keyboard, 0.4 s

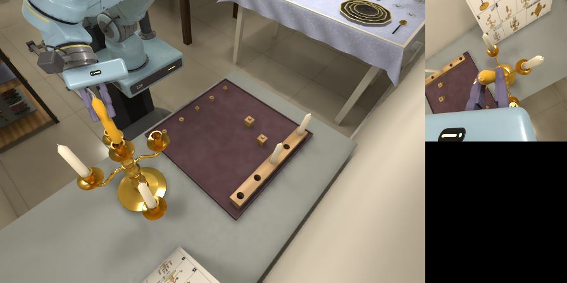R -211 331 293, 29 70 -65, -91 0 -41, 17. Camera 684, 2 82 58, 100 -2 0

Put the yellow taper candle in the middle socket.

> a4 f17 s1 x17
